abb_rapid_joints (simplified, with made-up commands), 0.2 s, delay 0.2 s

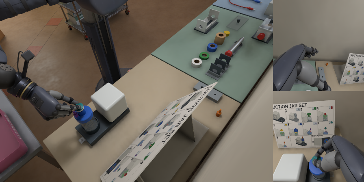R joints 85 109 -97 97 131 -40 -1, 413 -535 201, 20 61 -77, 94 -34 -2, 0, tips 15 35 125, 17 55 126, 7 45 62, -10 43 56, -22 42 51. L joints 53 22 -15 103 57 -86 62, 606 97 376, 4 -81 -59, -100 -8 4, 96, tips 15 12 123, 21 -106 124, 4 -106 125, -13 -107 122, -28 -104 102. Torso joints 723. Camera 808 -628 683, -44 43 -79, 77 63 -9
T_ROB_R: MoveAbsJ [85.4,109.4,-97.4,97.2,131.4,-40.0,-1.1], v10, fine, tool0;
T_ROB_R: g_MoveTo 0.1;
T_ROB_R: Set_thumb [15.2,35.2,124.6];
T_ROB_R: Set_index [16.7,55.4,126.1];
T_ROB_R: Set_middle [6.8,45.2,62.5];
T_ROB_R: Set_ring [-9.9,42.9,55.6];
T_ROB_R: Set_little [-21.7,41.7,50.8];
T_ROB_L: MoveAbsJ [53.4,22.1,-14.6,102.8,56.6,-85.6,62.5], v10, fine, tool0;
T_ROB_L: g_MoveTo 96.0;
T_ROB_L: Set_thumb [15.0,12.0,123.1];
T_ROB_L: Set_index [21.1,-105.6,124.2];
T_ROB_L: Set_middle [4.0,-106.2,125.3];
T_ROB_L: Set_ring [-12.6,-106.9,121.5];
T_ROB_L: Set_little [-28.1,-104.4,102.2];
Set_torso [722.7];

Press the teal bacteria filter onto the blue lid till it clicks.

T_ROB_R: MoveAbsJ [85.4,109.3,-97.8,97.3,131.5,-39.6,-1.4], v10, fine, tool0;
T_ROB_R: g_MoveTo 0.0;
T_ROB_R: Set_thumb [17.2,44.2,121.6];
T_ROB_R: Set_index [17.7,46.3,122.9];
T_ROB_R: Set_middle [6.8,45.2,62.3];
T_ROB_R: Set_ring [-10.0,43.2,55.4];
T_ROB_R: Set_little [-21.1,41.3,51.0];
